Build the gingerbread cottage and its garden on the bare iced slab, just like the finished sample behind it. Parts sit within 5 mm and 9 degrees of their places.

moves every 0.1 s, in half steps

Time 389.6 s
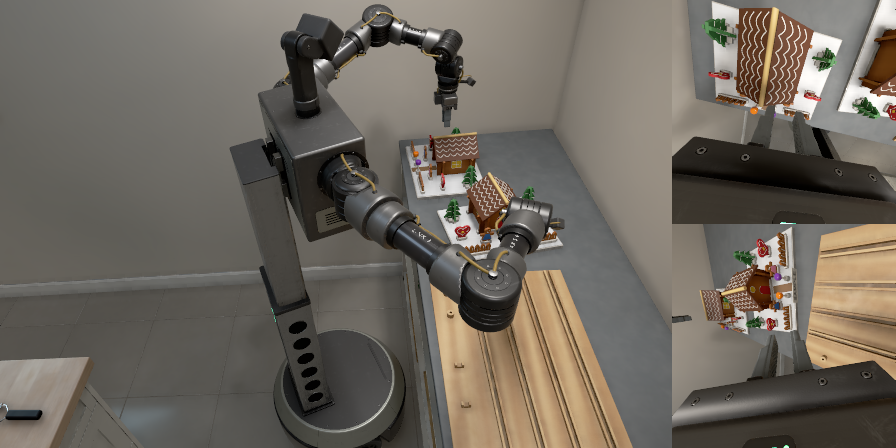C542 R593732483511577563525559424019e550674387 L575735632501600500502500400026e518648648

L452450455e474454507
L469468470e484468501
L484486486
L495496496
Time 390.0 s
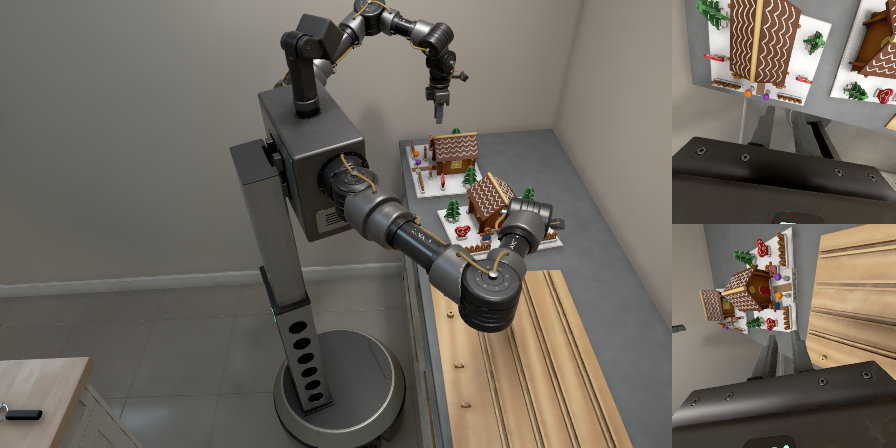C542 R593732483511577563525560424019e550674387 L567728625500600500502500400026e514640649

hold
hold
hold
hold
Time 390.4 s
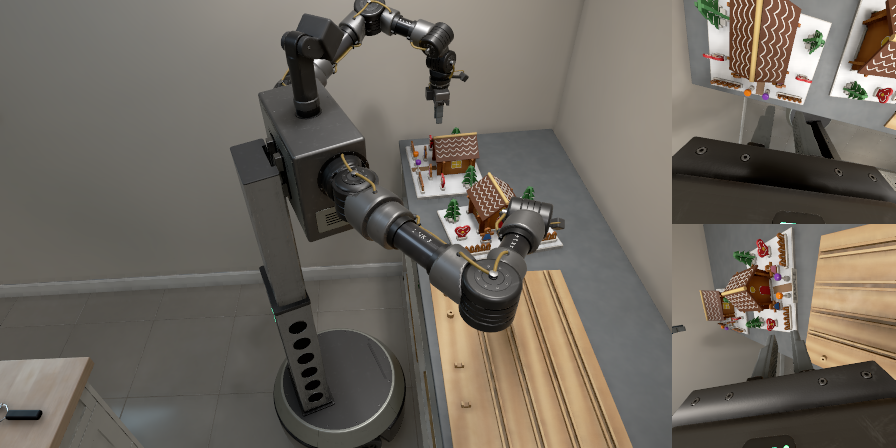C542 R593732483511577563525559424019e550674387 L568728625500600500502500400026e514640649

hold
hold
hold
hold
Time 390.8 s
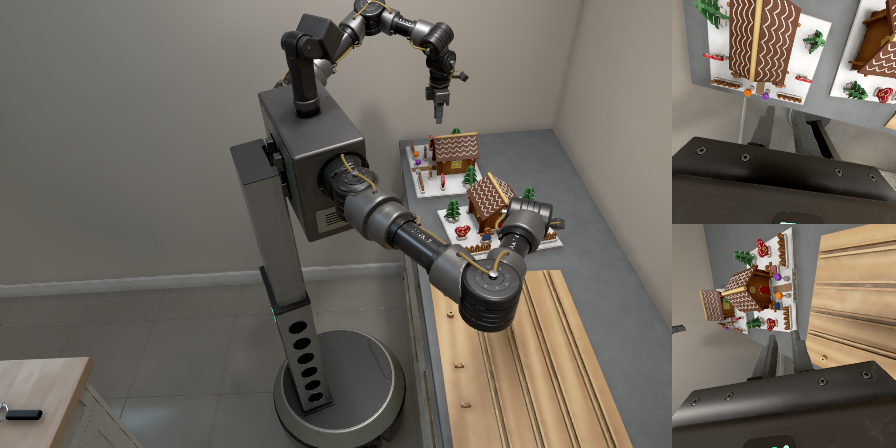C542 R593732483511577563525559424019e550674387 L567728625500600500502500400026e514640649

hold
hold
hold
hold
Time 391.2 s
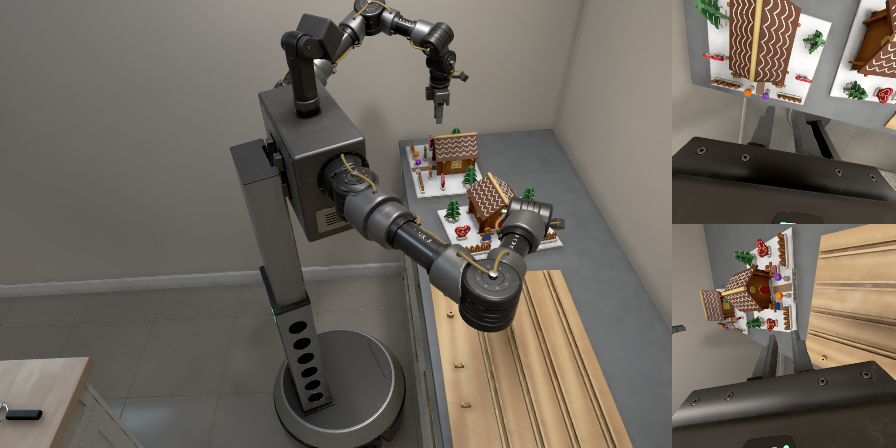C542 R593732483511577563525559424019e550674387 L568728625500600500502500400026e514640649

done
